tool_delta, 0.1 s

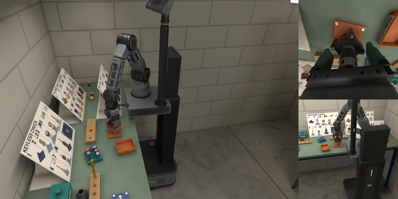R -227 807 1015, 0 100 0, 56 0 -83, 91. Base. Camera 915, 1 54 84, 100 -1 0

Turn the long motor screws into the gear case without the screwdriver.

R500500501500500498477 B500500500
